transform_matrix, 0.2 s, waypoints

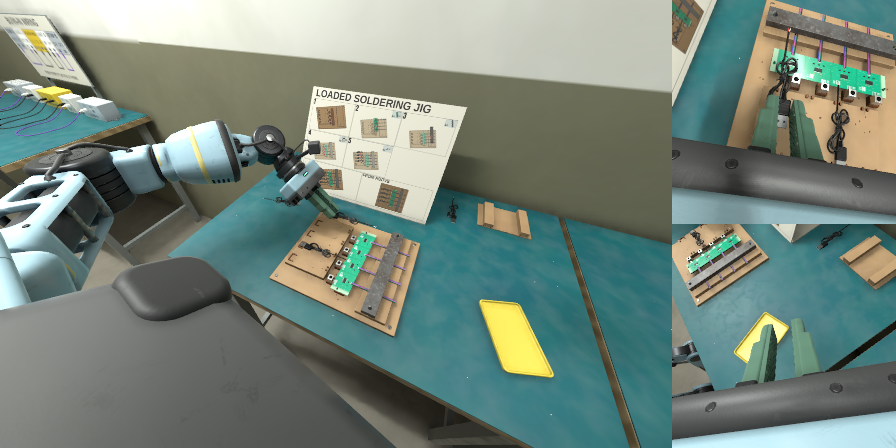R 579 -225 218, 20 74 -65, 97 -26 0, 17. L 533 301 78, 15 -74 -66, -98 -19 0, 13. Base. Head 36 45. Camera 205 48 449, 57 41 -71, 59 -81 0
right matrix: 0.163 0.967 0.198 0.579 0.625 -0.256 0.737 -0.225 0.763 0.004 -0.646 0.218; gripper: 0.017
left matrix: 0.123 -0.982 0.147 0.533 -0.643 -0.191 -0.741 0.301 0.756 -0.004 -0.655 0.078; gripper: 0.013
base: 0.000 0.000 0.000
head: 0.631 0.791

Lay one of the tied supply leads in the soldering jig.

right matrix: 0.163 0.967 0.198 0.579 0.626 -0.256 0.737 -0.225 0.763 0.004 -0.646 0.218
left matrix: 0.124 -0.982 0.143 0.525 -0.645 -0.189 -0.740 0.325 0.754 0.000 -0.657 0.059; gripper: 0.000
